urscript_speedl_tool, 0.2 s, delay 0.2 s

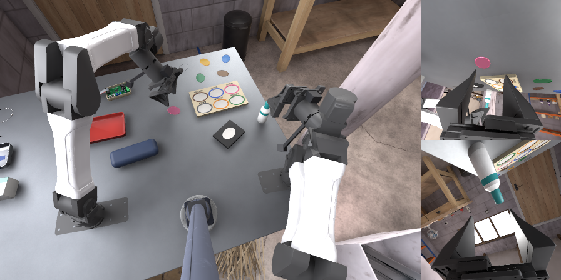R 217 510 411, -26 26 93, -95 -26 -20, 75. L -148 586 492, 53 83 -18, 32 1 95, 58. Camera 627, 0 88 48, 100 0 0

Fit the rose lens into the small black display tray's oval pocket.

speedl(in_tool([0.000, 0.000, 0.000, 0.00, 0.00, 0.00]), a=5) # right
rq_move(0) # right
speedl(in_tool([-0.006, -0.048, 0.056, 0.05, 0.00, 0.00]), a=5) # left
rq_move(58) # left
